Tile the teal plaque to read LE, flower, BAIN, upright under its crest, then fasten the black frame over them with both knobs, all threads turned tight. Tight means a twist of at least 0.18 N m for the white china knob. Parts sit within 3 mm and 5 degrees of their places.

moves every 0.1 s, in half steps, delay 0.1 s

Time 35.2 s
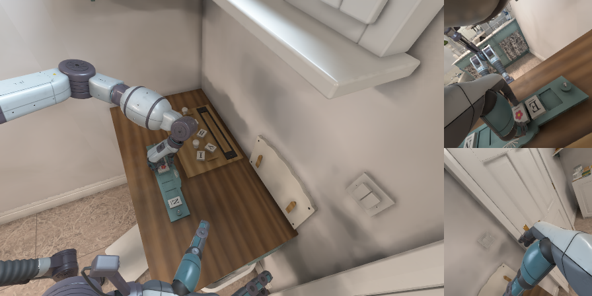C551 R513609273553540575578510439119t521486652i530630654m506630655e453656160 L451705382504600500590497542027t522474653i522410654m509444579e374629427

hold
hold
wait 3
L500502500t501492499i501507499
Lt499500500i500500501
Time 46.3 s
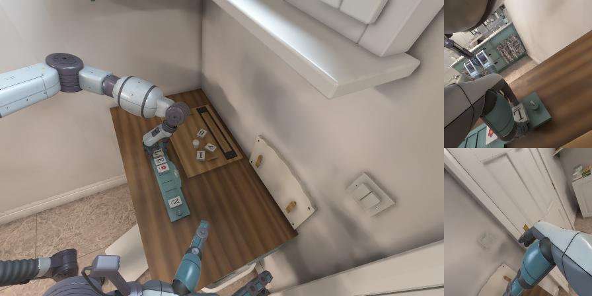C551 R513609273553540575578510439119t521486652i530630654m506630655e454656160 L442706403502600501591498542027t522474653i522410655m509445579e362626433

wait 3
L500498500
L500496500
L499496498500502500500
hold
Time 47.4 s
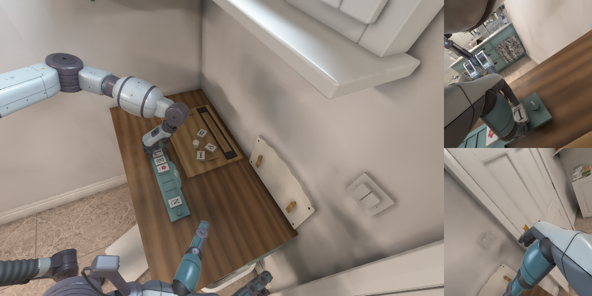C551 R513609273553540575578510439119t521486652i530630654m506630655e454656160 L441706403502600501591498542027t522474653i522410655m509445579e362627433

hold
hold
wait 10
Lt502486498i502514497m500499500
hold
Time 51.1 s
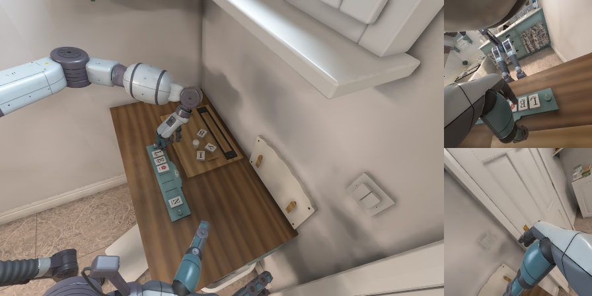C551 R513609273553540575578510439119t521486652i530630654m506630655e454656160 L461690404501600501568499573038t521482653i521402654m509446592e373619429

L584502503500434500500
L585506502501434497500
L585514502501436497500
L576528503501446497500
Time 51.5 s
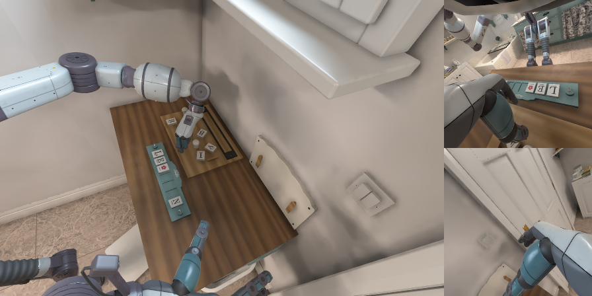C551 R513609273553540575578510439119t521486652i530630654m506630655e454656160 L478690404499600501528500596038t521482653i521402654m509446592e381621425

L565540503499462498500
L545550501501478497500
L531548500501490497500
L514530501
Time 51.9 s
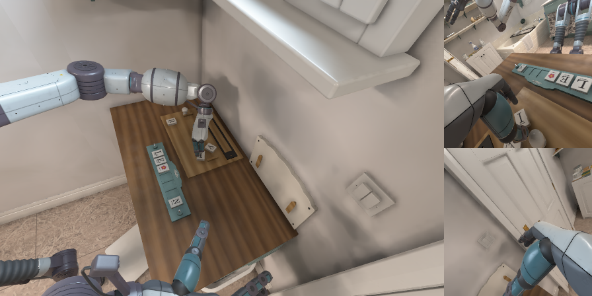C551 R513610273553540575578510439119t521486652i530630654m506630655e454656160 L491697404499600500500500600038t521482653i521402654m509446592e387626421

hold
hold
hold
L500502500
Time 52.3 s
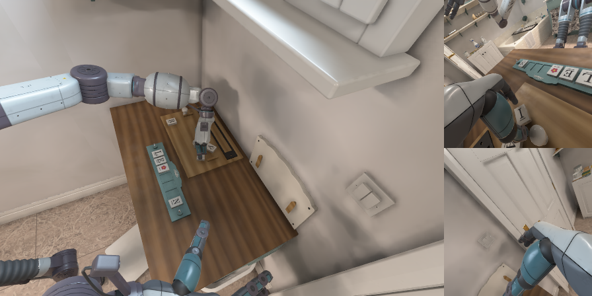C551 R513609273553540575578510439119t521486652i530630654m506630655e454656160 L493700405500600500498500600038t521482653i521402654m509446592e389628419

hold
hold
hold
L499502498
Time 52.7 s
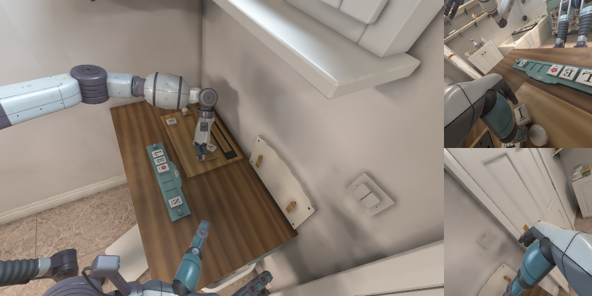C551 R513610273553540575578510439119t521486652i530630654m506630655e453656160 L493700405500600500498500600038t521482653i521402654m509446592e389628419

L500510493500502500500
L503522486t500498500i500502500
L504528488500502500500t500495500i500505500
L501528495t500491500i501508500
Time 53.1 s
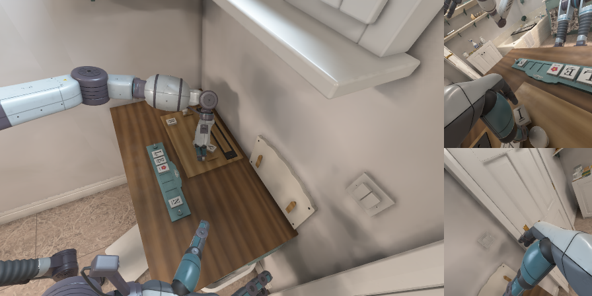C551 R513609273553540575578510439119t521486652i530630654m506630655e453656160 L493703403500600500499500600037t521481653i521403654m509446592e389629419

L500518500t500489500i501510500
Lt500499500i500502500
Lt500495499i500506499m500500498
Lt501490498i502511498m500501496
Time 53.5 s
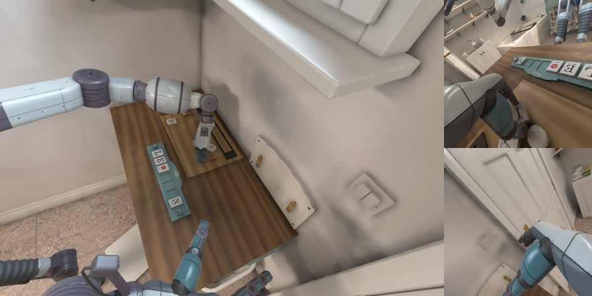C551 R513609273553540575578510439119t521486652i530630654m506630655e454656160 L493706403500600500500500600029t521476654i522408655m509446592e390631418

Lt501487498i502513498
Lt501486498i502514498m500500496
Lm500500496
Lt501486497m500500496
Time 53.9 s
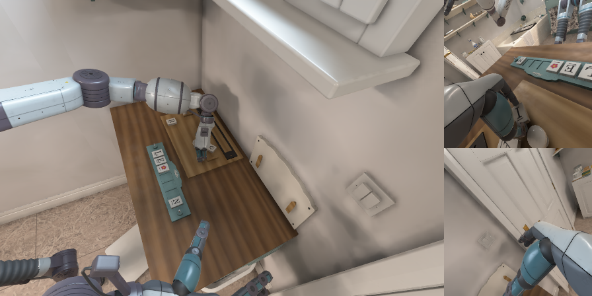C551 R513609273553540575578510439119t521486652i530630654m506630655e453656160 L493706403500600500500500600027t522475653i522410655m509446587e390631418

Lm500500496
L496486493500498500500
L491462482500494500500i502514497m500500496e477478521
L482446466500480500500
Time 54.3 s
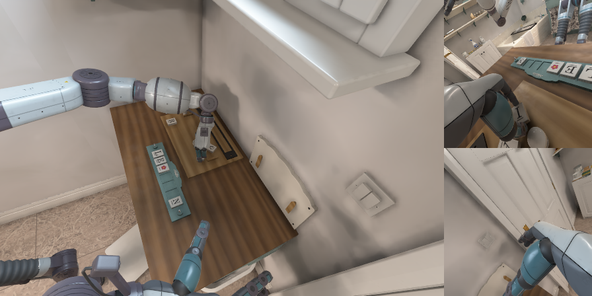C551 R513610273553540575578510439119t521486652i530630654m506630655e453656160 L493705402500600500499500600026t522475653i522410655m509446583e389631418

L472448449500456500500
L465464442500438500500m500498498
L466478443499430498500e398482552
L468492447499428498500e409478543
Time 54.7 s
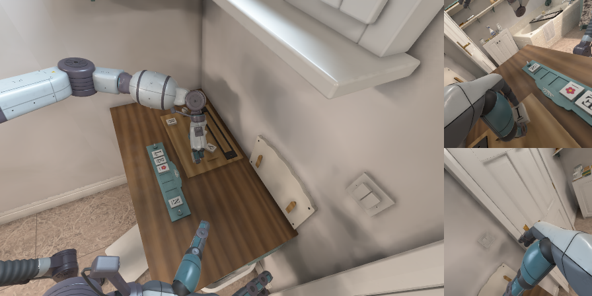C551 R513609273553540575578510439119t521486652i530630654m506630655e453656160 L487695391499600501462498592027t522475653i522410654m509445579e371625429

L471498448499426498500e421474536
L472500449499430498500e433474529
L475498454498436497500e445478521
L477498458498442497500
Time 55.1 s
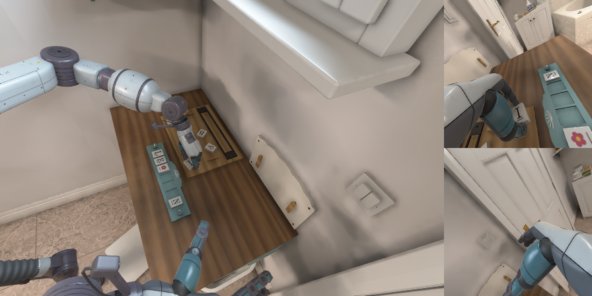C551 R513610273553540575578510439119t521486652i530630654m506630655e453656160 L482695382499600501427498568027t522475653i522410654m509444579e360621434

L477500458499444498500e466506509
L476502456500444500500e471536501
L475502454500440500500e475564494
L475498454502434499500e484570489
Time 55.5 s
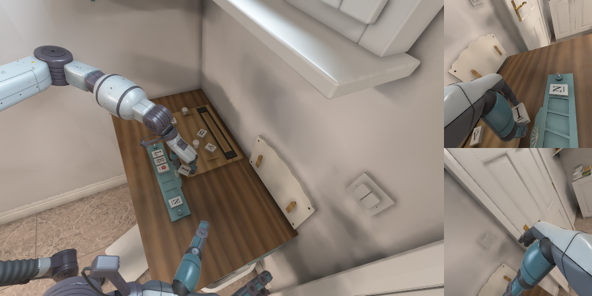C551 R513609273553540575578510439119t521486652i530630654m506630655e453656160 L477695373499600500406499535027t522475653i522410654m509444579e353622436

L473500451502430499500
L473500448503428498500
L471508445502430499500
L469518441502432499500
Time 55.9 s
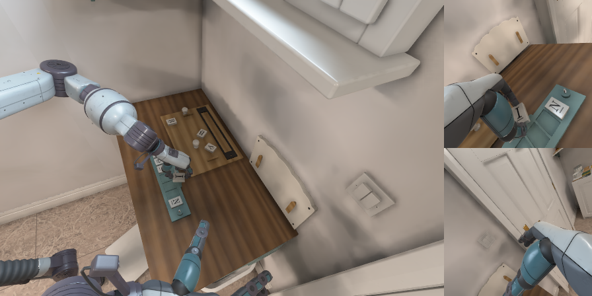C551 R513609273553540575578510439119t521486652i530630654m506630655e453656160 L471695364500600500401500487027t522475653i522410654m509444579e352634433

L471532448503446501500
L476544456503468501500e537542473
L485540472503486501500
L493522488
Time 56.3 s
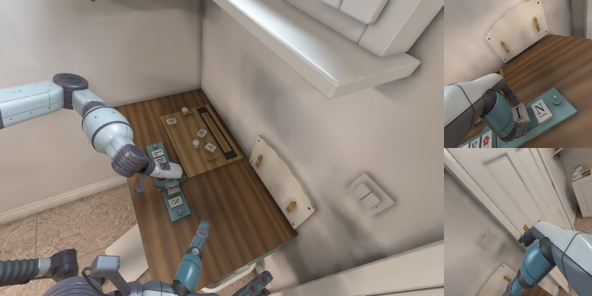C551 R513610273553540575578510439119t521486652i530630654m506630655e454656160 L466702354501600500410500457027t522475653i522410654m509444579e360644428

L498506497
hold
hold
Lt502486498
hold
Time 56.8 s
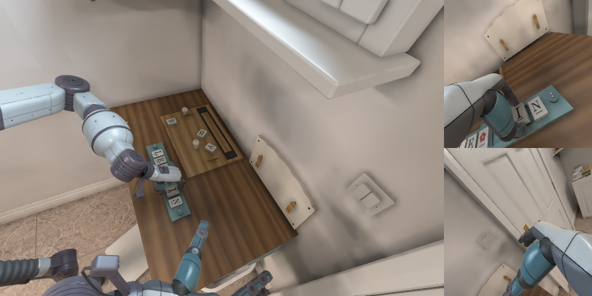C551 R513609273553540575578510439119t521486652i530630654m506630655e454656160 L466703353500600500410501456027t522475653i522410654m509444579e361646427

hold
L500502496497500499500
L500504493496500498500
L499506494
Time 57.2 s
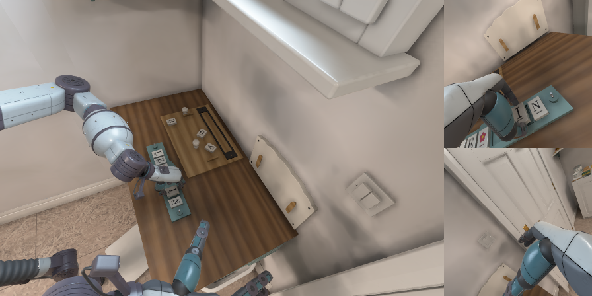C551 R513609273553540575578510439119t521486652i530630654m506630655e454656160 L466704353500600500410500456028t522475653i522410654m509444579e361646427

L499506498
L500506500
L501506502
L500506500
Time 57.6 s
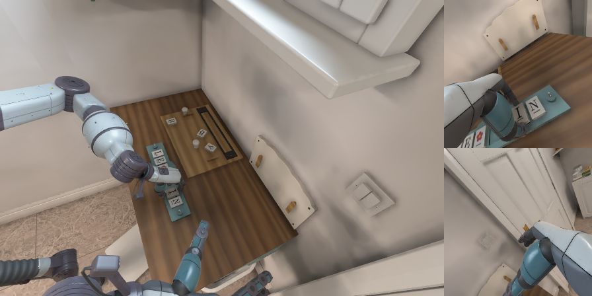C551 R513609273553540575578510439119t521486652i530630654m506630655e454656160 L466705352501600499410501456028t522475653i522410654m509444579e360647426

hold
hold
hold
hold
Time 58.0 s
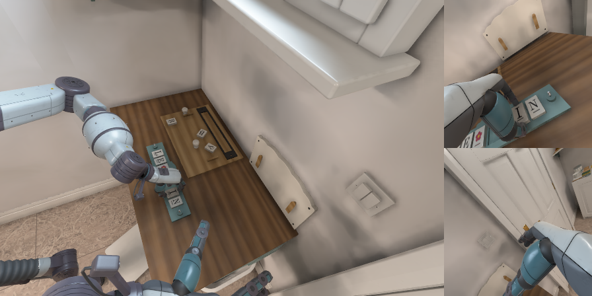C551 R513609273553540575578510439119t521486652i530630654m506630655e454656160 L466706352501600499410501456028t522475653i522410654m509444579e360647426

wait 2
Lt501493499i501507499
Lt499500500i500501500
Lt500501500i500499500
hold
Lt500501500
Li500499500
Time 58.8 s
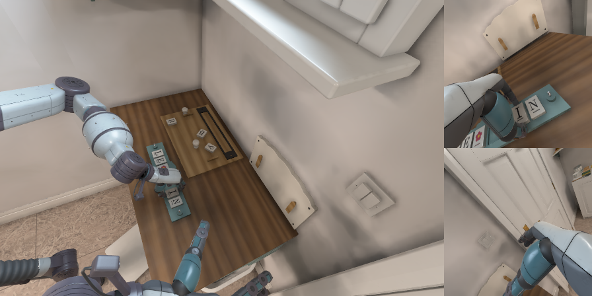C551 R513609273553540575578510439119t521486652i530630654m506630655e454656160 L466706352501600499410501456030t522477653i522408655m509444579e360647426

Lt501505500i500496500
Lt500504500i499495500
Lt500503500i500497500
Li500499500m500501505
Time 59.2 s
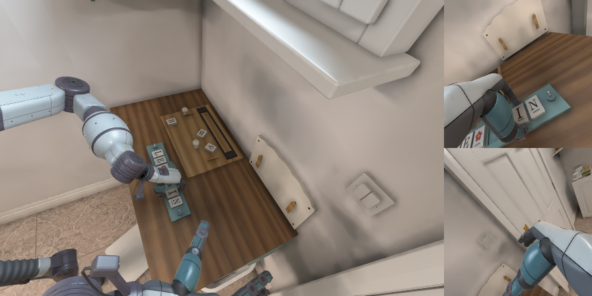C551 R513609273553540575578510439119t521486652i530630654m506630655e454656160 L465706352501600499410501456035t522480653i522405655m509444579e360648426

L502486503m500502509
L504460511m500502509
L510434529498498501500t499501500i499498500m500500507e498462515
L517422551498492501500m500499505e494452520
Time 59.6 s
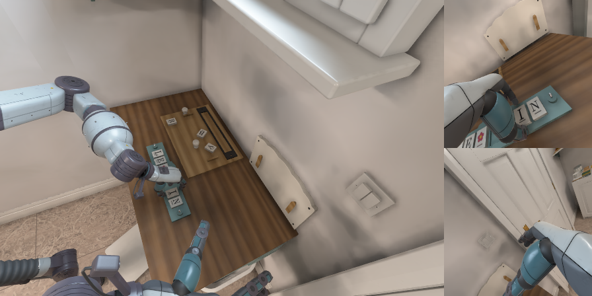C551 R513610273553540575578510439119t521486652i530630654m506630655e454656160 L466703353501600499410501456036t522481653i522404655m509446587e360646427

L523436577500486500500e486456520
L530464596500478500500m500500502e483470515
L533488609501474502500e484480512
L535496612501472502500e488486507
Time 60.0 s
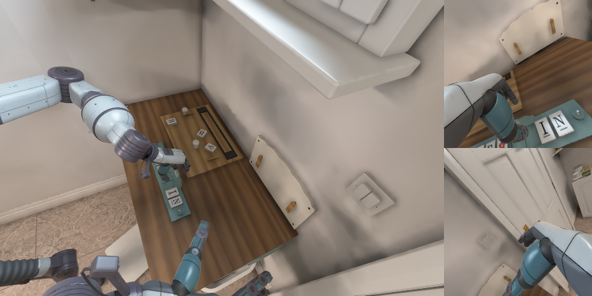C551 R513609273553540575578510439119t521486652i530630654m506630655e453656160 L470690367501600498414500448038t521482653i521402655m509446592e358638431

L534500610503472501500e491492505
L534500610502472499500e496490505
L534500610503472501500
L535498612503472501500
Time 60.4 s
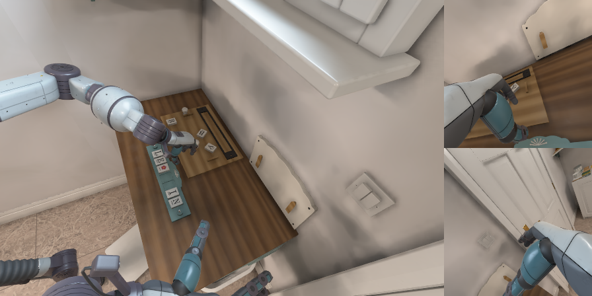C551 R513610273553540575578510439119t521486652i530630654m506630655e453656160 L477690389501600498426499433038t521482653i521402655m509446592e356636432

L535500612503474501500
L534502610502474499500e512492497
L534502610502472499500e519492496
L534502610503472498500e525494494
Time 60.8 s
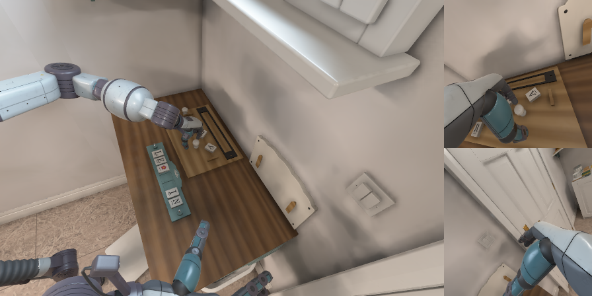C551 R513609273553540575578510439119t521486652i530630654m506630655e454656160 L484690412500600499440499420038t521482653i521402655m509446592e358634432

L531514602504476500500e527502491
L528526588503482501500e524506490
L521542566503488501500
L515554545502494499500
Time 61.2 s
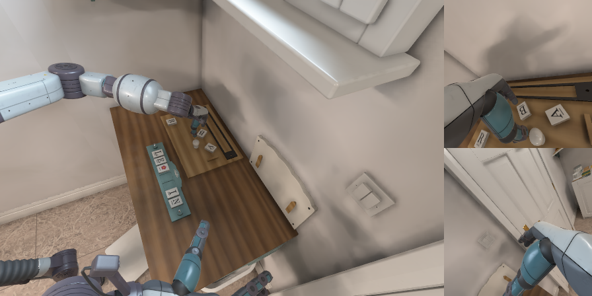C551 R513609273553540575578510439119t521486652i530630654m506630655e454656160 L490692432499600499454499411038t521482653i521402655m509446592e363634430

L508544525
L503524510
L501506502502500499500
hold
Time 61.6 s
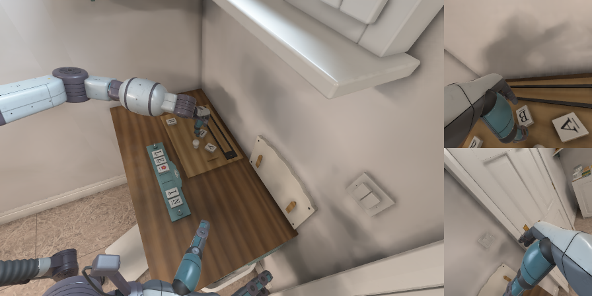C551 R513609273553540575578510439119t521486652i530630654m506630655e454656160 L492700439500600499457499410038t521482653i521402655m509446592e365637429

hold
hold
hold
L503512501500502500500
L503524501500504500500t500498500i500502500
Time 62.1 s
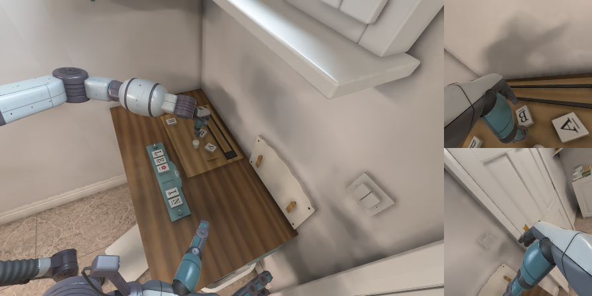C551 R513609273553540575578510439119t521486652i530630654m506630655e454656160 L492700439500600500457500410038t521482653i521402655m509446592e365637429

L503530501t500495500i500505500
L503526501t500491500i501508500
L502516499t500489500i501510500
L502506499t500499500i500502500
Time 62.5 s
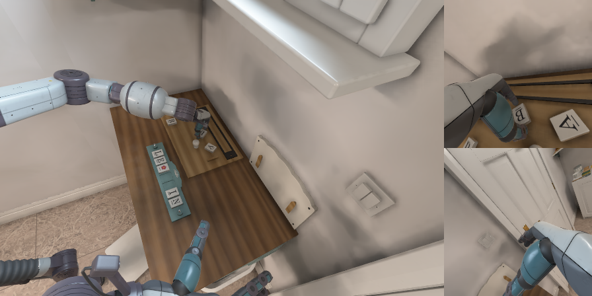C551 R513609273553540575578510439119t521486652i530630654m506630655e454656160 L493705439499600500456500410031t521477653i521407655m509446592e365639428

Lt501495499i501506499m500500498
Lt501490498i501511498m500501496
Lt502487498i502513498
Lt501486498i502514498m500500496
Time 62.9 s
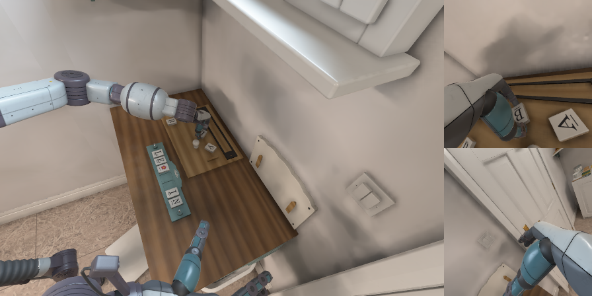C551 R513609273553540575578510439119t521486652i530630654m506630655e454656160 L493706439500600500456500410027t521475653i522409654m509446590e365640428

Li502514498m500500496
Lt501486497m500500496
Lm500500496
L498486497e496488505
